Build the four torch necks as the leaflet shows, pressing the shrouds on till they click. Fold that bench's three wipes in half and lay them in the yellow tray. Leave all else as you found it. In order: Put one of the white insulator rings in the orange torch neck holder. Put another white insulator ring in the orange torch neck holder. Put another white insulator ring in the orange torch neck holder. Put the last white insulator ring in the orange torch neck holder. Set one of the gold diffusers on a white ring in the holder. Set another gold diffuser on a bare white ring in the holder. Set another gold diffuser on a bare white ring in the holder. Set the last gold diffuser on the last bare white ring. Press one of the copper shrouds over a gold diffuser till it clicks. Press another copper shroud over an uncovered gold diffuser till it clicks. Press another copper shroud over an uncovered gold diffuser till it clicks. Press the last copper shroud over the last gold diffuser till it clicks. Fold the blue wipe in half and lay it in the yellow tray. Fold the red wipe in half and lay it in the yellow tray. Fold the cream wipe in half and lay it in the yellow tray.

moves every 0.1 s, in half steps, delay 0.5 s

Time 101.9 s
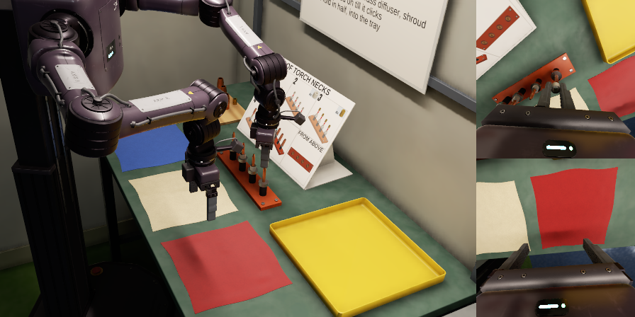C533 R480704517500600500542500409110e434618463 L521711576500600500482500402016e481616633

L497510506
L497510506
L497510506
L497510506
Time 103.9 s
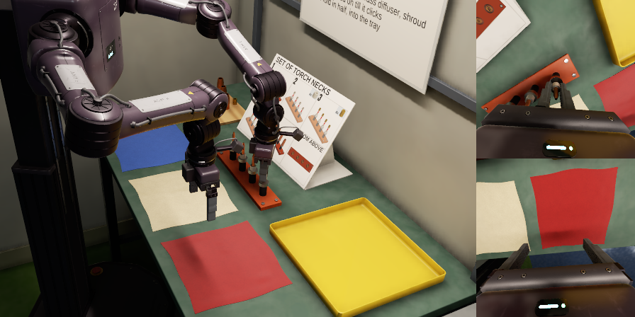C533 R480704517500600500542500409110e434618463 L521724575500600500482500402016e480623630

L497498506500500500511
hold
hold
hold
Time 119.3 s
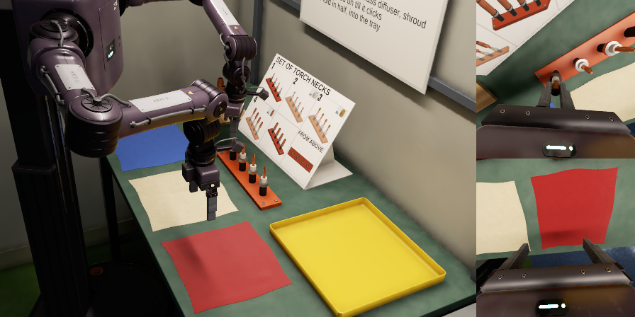C533 R480704517500600500542500409110e434618463 L499717623500600500482500402015e468617682

L498510502
hold
hold
hold
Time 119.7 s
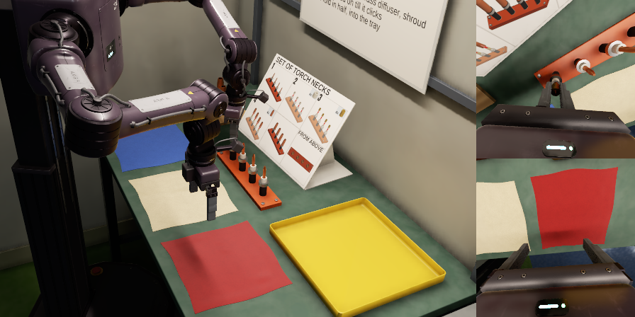C533 R480704517500600500542500409110e434618463 L499719623500600500482500402015e468618682

L498498502500500500511
hold
hold
hold
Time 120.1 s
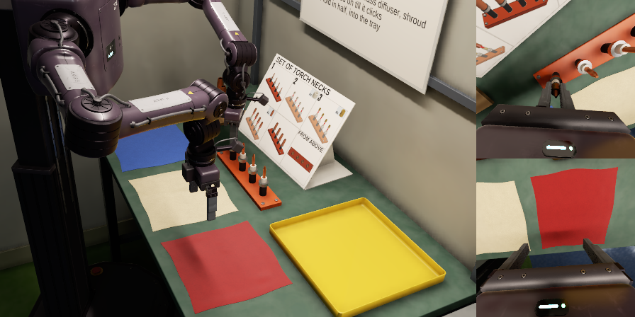C533 R480704517500600500542500409110e434618463 L498721623499600500483500402015e469619682

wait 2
L498494500
L498482500
L498464500
L498442502
L494434511
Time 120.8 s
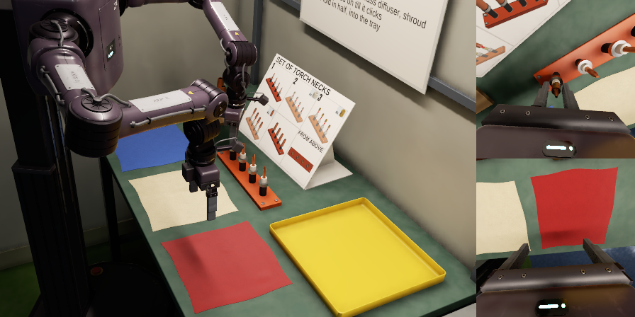C533 R480704517500600500542500409110e434618463 L498721623499600500483500402026e469619682

L491438527e483468525
L483460552e471472539
L474484575
L468500590
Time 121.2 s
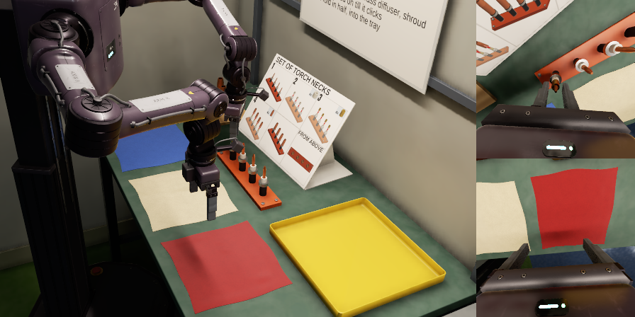C533 R480704517500600500542500409110e434618463 L498716623500600500482500402026e468617683

L467502594
L467504594
L469504594
L467504592
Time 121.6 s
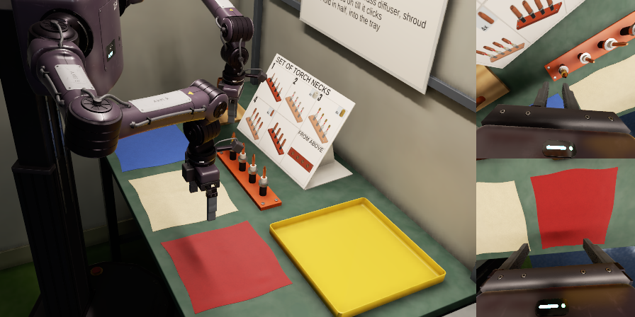C533 R480704517500600500542500409110e434618463 L496705631500600500482500402026e463611689

L464504589
L460504588
L460504588
L460504588
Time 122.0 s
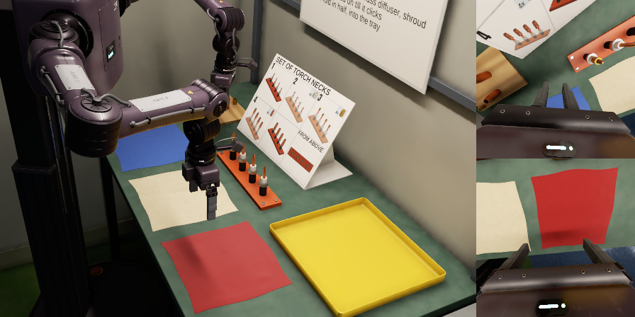C533 R480704517500600500542500409110e434619463 L489705652500600500482500402026e447611703

L460502588
L460502588
L458504588
L458504586
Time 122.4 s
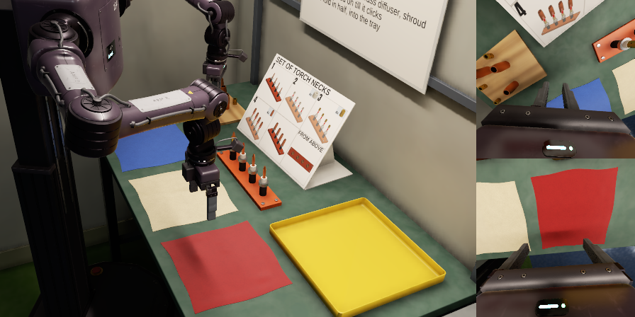C533 R480704517500600500542500409110e434619463 L481706672500600500482500402026e428611712

Re504498503 L460502586e446502496
L460502588e450504495
L460504586
L460506586
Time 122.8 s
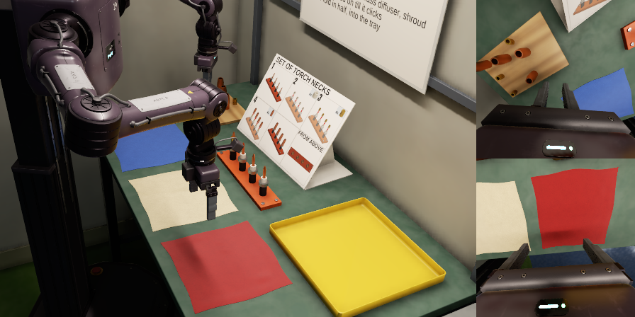C533 R480704517500600500542500409110e434619463 L471708695499600500482500402026e406611715

L460506584
L465520569
L478548543
L489566518e526510503
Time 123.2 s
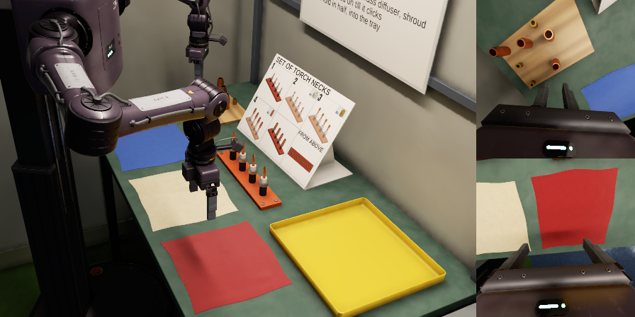C533 R480703517500600500542500409110e434618463 L464708712500600500482500402026e397611715

L497570506e536510504
L500558500
L496538497
L496524499500500498500
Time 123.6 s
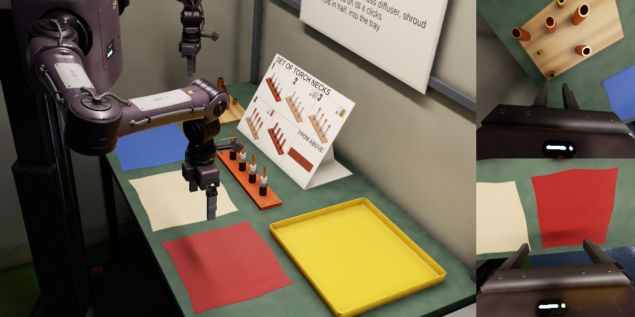C533 R480703517500600500542500409110e434618463 L456715730499600500482499402026e393610714

L498522498
L498522498
L496522499
L498522498
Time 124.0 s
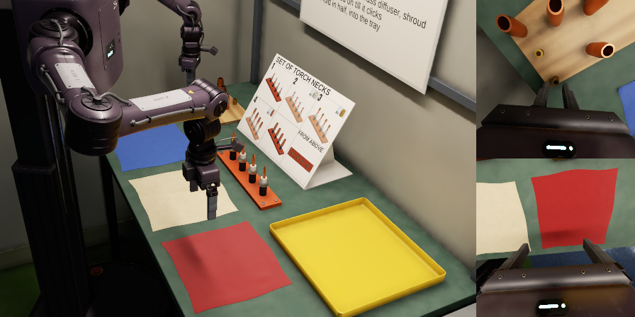C533 R480704517500600500542500409110e434618463 L456727731499600500482500402026e399611715

L498518498
L498512498
L498508498e516496501
L498504498e514494502
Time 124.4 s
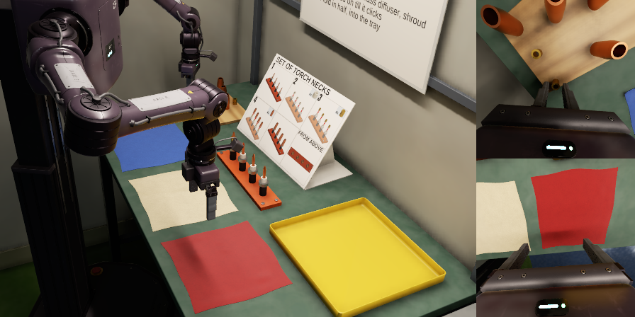C533 R480704517500600500542500409110e434618463 L456733731500600500482500402026e403612715

hold
hold
hold
hold
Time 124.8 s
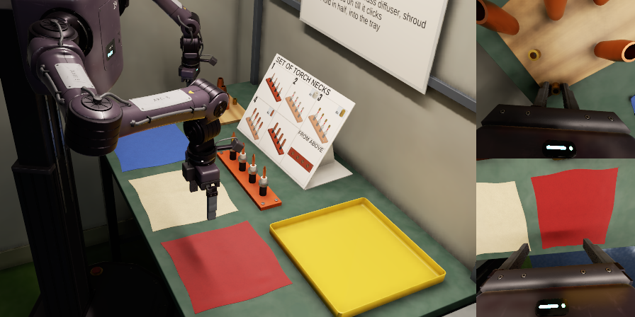C533 R480704517500600500542500409110e434618463 L456737731500600500482500402026e406612715

hold
hold
L497498495
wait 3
L498498500500500500497
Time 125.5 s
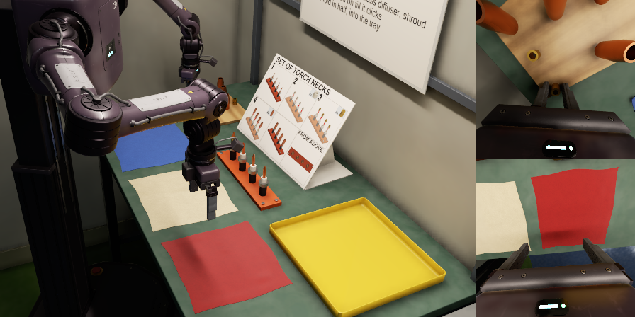C533 R480704517500600500542500409110e434618463 L456737731500600500482500402026e408611715

hold
L498498498
hold
L498498498500500500497
hold
L498498498502500500497
hold
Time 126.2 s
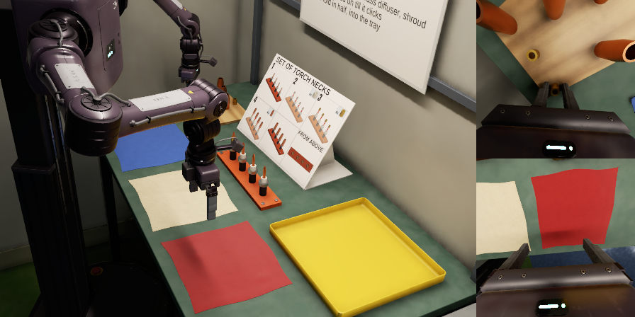C533 R480704517500600500542500409110e434618463 L455737730500600500482500402026e408611715

L498498498500500498497
L498498500
L496498499500500500500
L498498500
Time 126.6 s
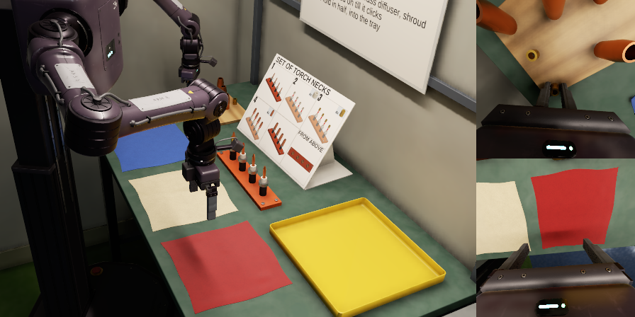C533 R480704517500600500542500409110e434618463 L455737730500600500482500402020e408611715

hold
hold
hold
L498488498
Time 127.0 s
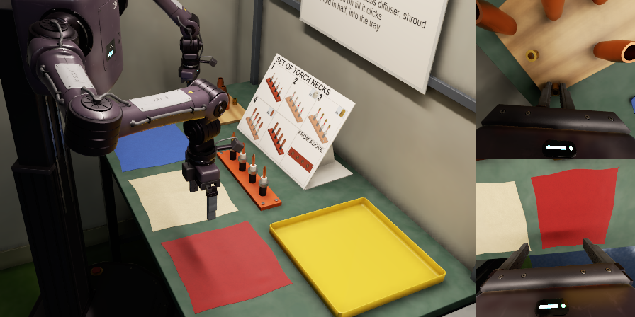C533 R480704517500600500542500409110e434618463 L456738730500600500482500402016e408611715

L498474498
L498454500
L496438497
L498422498
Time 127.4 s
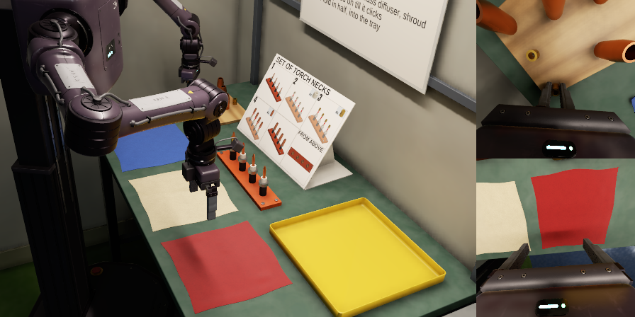C533 R480704517500600500542500409110e434618463 L456738730500600500482500402016e408611715

L501416496
L505426483
L513444464
L525464441
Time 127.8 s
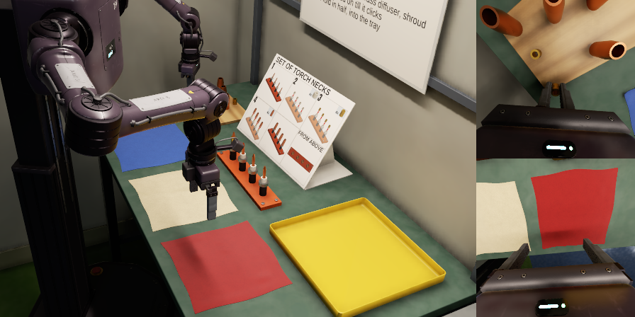C533 R480704517500600500542500409110e434618463 L455730730500600500482500402016e403610715

L532480424
L535488419
L533490419
L531488416
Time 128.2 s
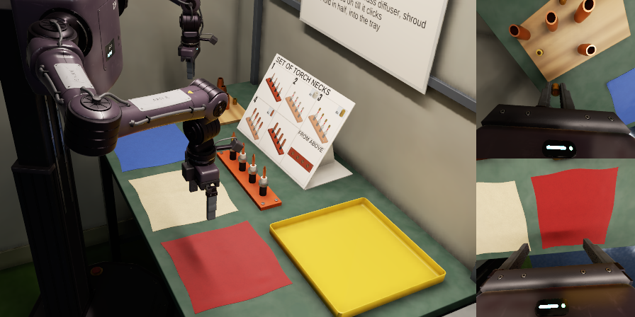C533 R480703517500600500542500409110e434618463 L456714728500600500482500402016e394608714

L533488419
L533488419
L533488419
L535488417
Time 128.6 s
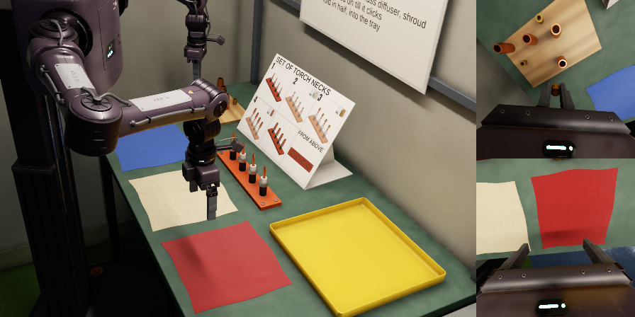C533 R480704517500600500542500409110e434618463 L464710712500600500482500402016e396608715

L533488417
L533488419
L533488419
L533488419e581502480
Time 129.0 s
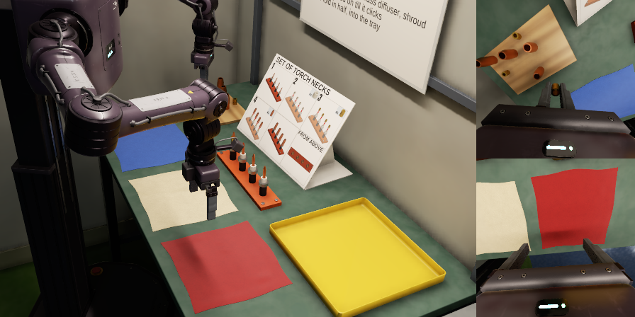C533 R480704517500600500542500409110e434618463 L472707693500600500482500402016e406609715

L533488419e584498475
L533492419
L531494418
L529498416
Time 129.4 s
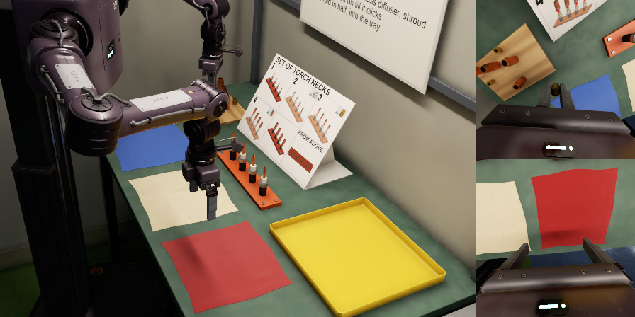C533 R480704517500600500542500409110e434618463 L480705675500600500482500402016e420611714

L527502416e578504451
L527502416e577488445
L529500416e574488438
L529500418e569496433
